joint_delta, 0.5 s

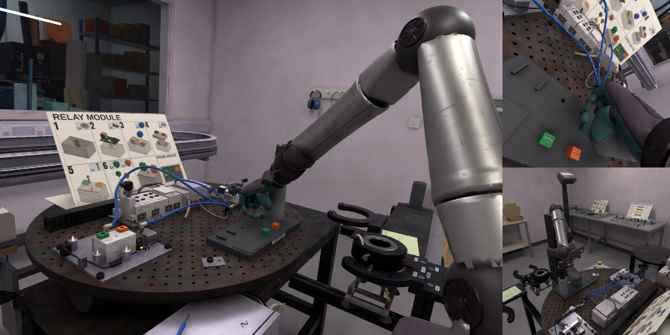R joints 63 35 19 96 27 17 -65, 480 -391 925, 0 -14 -99, 98 -21 3, 0, tips 18 36 106, 20 53 108, 6 44 66, -10 41 59, -21 40 53. Torso joints 645. Base. Camera 224 356 1237, 34 -92 -21, -93 -36 9

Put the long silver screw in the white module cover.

R465441461478479571558500t500504498i500497498m500501499r499501499l500500499
